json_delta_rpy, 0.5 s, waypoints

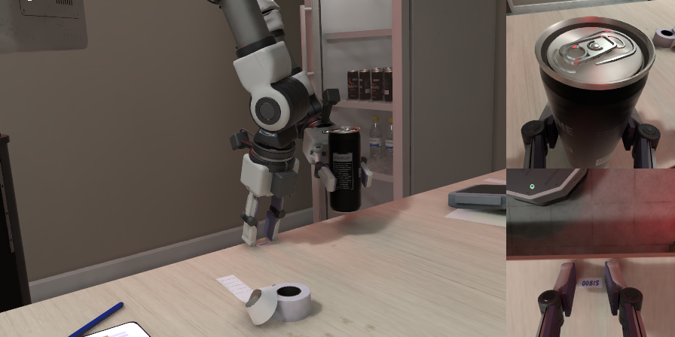R 532 -150 18, -22 22 -95, 70 72 0, 29. L 668 -71 84, 38 -84 -38, -91 -41 0, 50. Camera 705 -997 311, -20 96 -21, 98 19 -6

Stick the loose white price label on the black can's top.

{"right": {"position": {"x": 0.7, "y": -1.8, "z": -0.1}, "rotation": {"roll": -0.5, "pitch": 0.1, "yaw": -0.3}, "grip": 0.31}, "left": {"position": {"x": 1.0, "y": -0.9, "z": -0.6}, "rotation": {"roll": 0.1, "pitch": 0.1, "yaw": 0.0}, "grip": 0.44}}
